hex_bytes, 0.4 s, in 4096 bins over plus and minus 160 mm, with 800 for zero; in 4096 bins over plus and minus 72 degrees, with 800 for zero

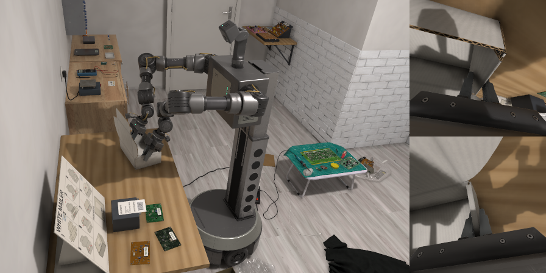R -342 1109 1654, -46 84 -28, -52 0 85, 9. L -229 1081 1471, -47 83 -29, 53 0 -85, 20. Base. Camera 1139, 4 53 85, 100 -8 0

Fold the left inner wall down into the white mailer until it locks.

800800800800800800F1F8568458778028027FFECA800800800
